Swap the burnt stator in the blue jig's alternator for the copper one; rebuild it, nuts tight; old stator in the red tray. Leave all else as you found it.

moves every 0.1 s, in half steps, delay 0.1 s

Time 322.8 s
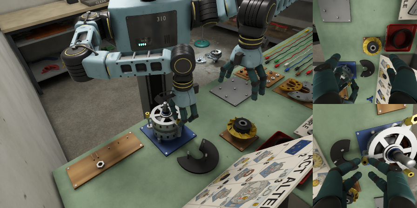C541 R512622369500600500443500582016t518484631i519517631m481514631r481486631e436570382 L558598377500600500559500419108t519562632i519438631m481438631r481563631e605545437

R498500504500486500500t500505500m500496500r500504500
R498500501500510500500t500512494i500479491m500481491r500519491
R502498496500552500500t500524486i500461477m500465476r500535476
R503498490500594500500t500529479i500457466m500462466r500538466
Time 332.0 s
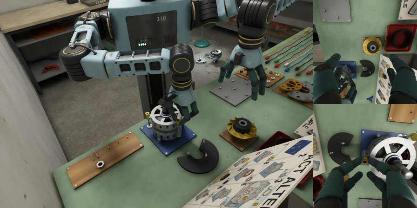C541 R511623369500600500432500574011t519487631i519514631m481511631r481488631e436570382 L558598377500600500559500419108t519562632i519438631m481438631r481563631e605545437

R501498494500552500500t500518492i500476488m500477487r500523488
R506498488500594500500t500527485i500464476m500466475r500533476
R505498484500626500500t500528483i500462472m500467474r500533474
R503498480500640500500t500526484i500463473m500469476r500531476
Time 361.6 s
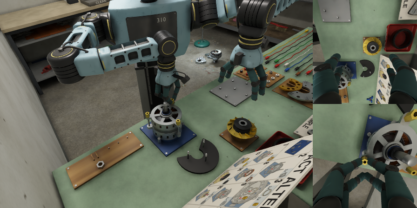C541 R501623398500600500427500432005t519489630i519511631m481504628r481496627e427571382 L558598377500600500559500419108t519562632i519438631m481438631r481563631e605546437

R510498510502600499500
R513498507500600500500
R512498506499600498500
R512498503499600498500
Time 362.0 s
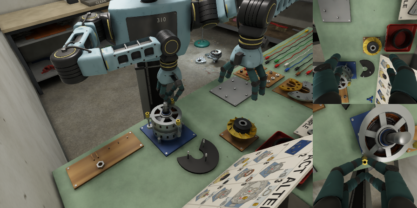C541 R503623400500600500402500479005t519489630i519511631m481504628r481496627e429572382 L558598377500600500559500419108t519562632i519438631m481438631r481563631e605546437

R514498502499600498500
R514498499500602500500
R513498497500596500500
R509498498500570500500
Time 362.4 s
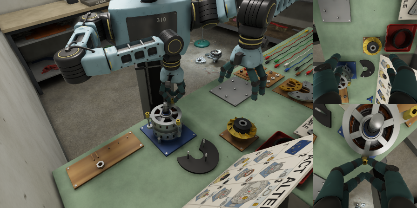C541 R506623399500600500406500533005t518489630i519511631m481504628r481496627e432572382 L558598377500600500559500419108t519562632i519438631m481438631r481563631e605546437

R503498500499540498500
hold
hold
Rt501535475i500452450
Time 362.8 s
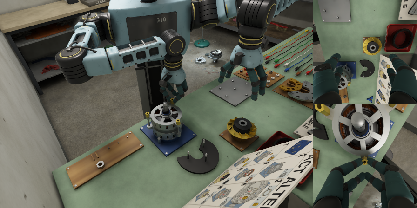C541 R507623399500600500413500549005t518489630i519511631m481504628r481496627e432572382 L558598377500600500559500419108t519562632i519438631m481438631r481563631e605546437

hold
hold
R497498502500500500500t500520490i500469480m500475483r500524483
R497498502500498500500t499500500i500501500m500501500r500501500
R497496502500496500500t500498500i500502500m500502500r500498500
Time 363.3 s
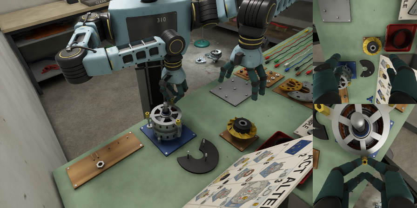C541 R507623399500600500413500549006t518488630i519511631m481505628r481495628e432572382 L558598377500600500559500419108t519562632i519438631m481438631r481563631e605546437

R497496502500494500500t500497500i500504500m500504500r500496500
R497486502t500497500i500503500r500496500
R497474502m500502500
R498446501i500503500m500504501r500497501
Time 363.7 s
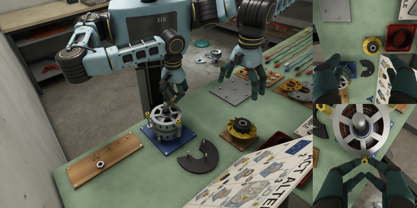C541 R506622399500600500411500546015t518484630i519515631m481509628r481491628e432571382 L558598377500600500559500419108t519562632i519438631m481438631r481563631e605546437

R496424501499494498500t500499500i500503500m500506502r500495502
R486414498499470498500t501498500m500507502r500494502
R472420493500438500500m500506502r500494502
R459446489500406500500r500495501
